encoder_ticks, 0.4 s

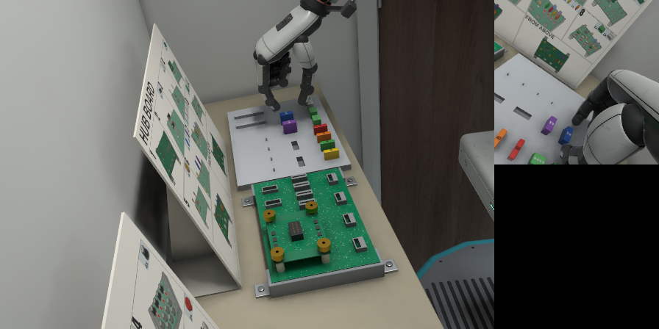R joints 27 -4 122 25 41 -69, 541 -139 57, 0 1 -100, 99 11 0, 21, tips 22 36 177, 22 95 178, 9 62 105, -15 57 94, -31 56 85. Torso joints 393. Camera 529 809 561, 11 -82 -57, -99 -2 -17
2354,1997,3439,2335,2517,1268,21,22,36,177,22,95,178,9,62,105,-15,57,94,-31,56,85,393

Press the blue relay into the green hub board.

2358,2002,3441,2340,2514,1258,21,21,36,177,21,96,178,9,62,106,-14,57,94,-30,56,85,393
